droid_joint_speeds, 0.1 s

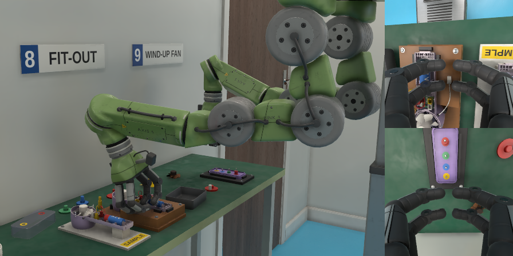R joints 5 -16 85 43 121 146 26, 501 -233 902, 0 0 -100, 0 100 0, 9, tips 18 -12 130, 18 13 130, -18 12 130, -18 -12 131. L joints 13 -17 89 23 121 158 9, 422 236 845, -31 -23 -92, 1 97 -24, 9, tips 18 13 131, 18 -13 130, -18 -13 131, -18 13 131. Torso joints 674. Base. Camera -231 1123 1255, 50 -84 -19, -86 -51 2

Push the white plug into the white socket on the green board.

[0.00, 0.00, 0.00, 0.00, 0.00, 0.00, 0.00, 0.93, 0.000, 0.000, 0.000, 0.000, 0.000, 0.000, 0.000, 0.000, 0.000, 0.000, 0.000, 0.000, 0.00, 0.00, -0.09, 0.07, 0.04, -0.05, 0.04, 0.93, 0.000, 0.000, 0.000, 0.000, 0.000, 0.000, 0.000, 0.000, 0.000, 0.000, 0.000, 0.000, 0.000, 0.000, 0.000, 0.00]
